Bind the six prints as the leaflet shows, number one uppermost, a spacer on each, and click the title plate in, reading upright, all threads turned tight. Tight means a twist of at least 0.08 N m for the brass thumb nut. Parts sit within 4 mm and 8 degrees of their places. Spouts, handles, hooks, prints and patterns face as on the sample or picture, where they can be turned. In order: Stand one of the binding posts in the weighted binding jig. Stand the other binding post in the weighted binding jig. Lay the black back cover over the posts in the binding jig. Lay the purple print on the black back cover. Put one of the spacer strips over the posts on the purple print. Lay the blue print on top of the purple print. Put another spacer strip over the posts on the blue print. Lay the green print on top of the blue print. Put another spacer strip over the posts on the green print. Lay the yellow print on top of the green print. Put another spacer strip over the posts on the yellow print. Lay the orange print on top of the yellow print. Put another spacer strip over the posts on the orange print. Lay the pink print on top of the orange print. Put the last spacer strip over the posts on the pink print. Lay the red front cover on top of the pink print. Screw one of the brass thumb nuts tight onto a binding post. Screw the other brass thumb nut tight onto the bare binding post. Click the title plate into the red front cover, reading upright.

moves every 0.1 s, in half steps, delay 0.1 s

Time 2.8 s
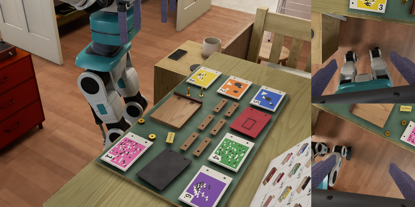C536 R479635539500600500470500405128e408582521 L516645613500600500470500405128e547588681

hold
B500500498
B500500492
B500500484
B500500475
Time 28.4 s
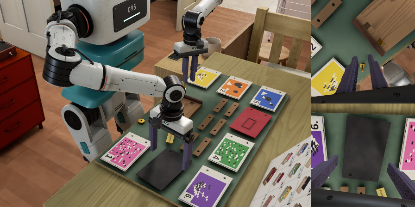C536 R513700447500600500424500565119e443609435 L537691554500600499406500466024e570615619

L493516537503532500500
L497522519501514501500
L499524507
L499514501
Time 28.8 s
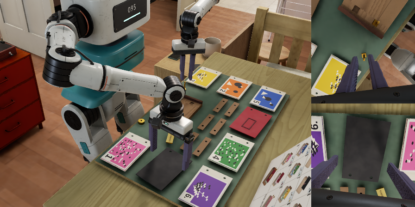C536 R513700447500600500424500565119e443609435 L535696561500600500401500486024e568618628

hold
hold
L500500500
L500502500
L500510500500496500500
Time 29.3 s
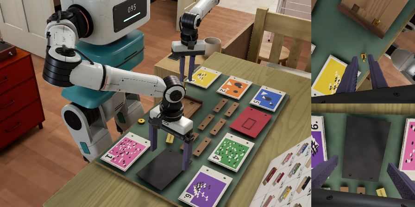C536 R513700447500600500424500565119e443609435 L535696561500600500401500485024e568618628

L499516501500494500500
L499522501500494500500
L500524500
L500518500
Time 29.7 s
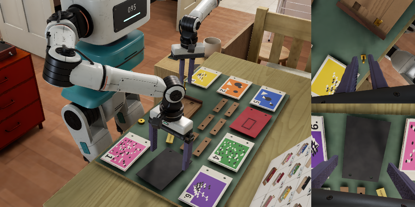C536 R513700447500600500424500565119e443609435 L535701561500600500402500482024e568621628

L500510500500500500476
hold
L500502500
hold
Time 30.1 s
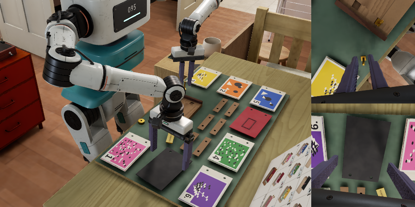C536 R513700447500600500424500565119e443609435 L535702561500600500402500482016e568621628

hold
hold
L500496500
L500486500
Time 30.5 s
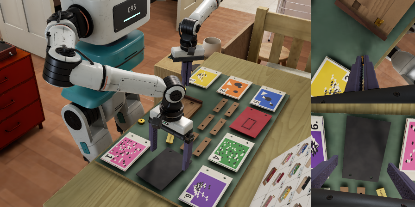C536 R513700447500600500424500565119e443609435 L535702561500600500402500482004e568621628

L500476497500498500500
L502464486500490500500
L507456468500478500500
L513466441500458500500e511480443
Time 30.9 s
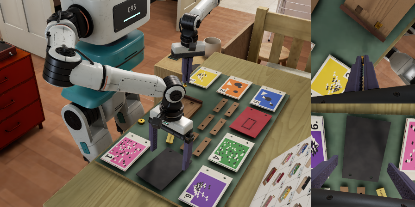C536 R513700447500600500424500565119e443609435 L536694558500600500404500473004e569618625

L516480420500440500500e507486420
L518490408500432500500
L518498408500432500500
L516506423499442499500
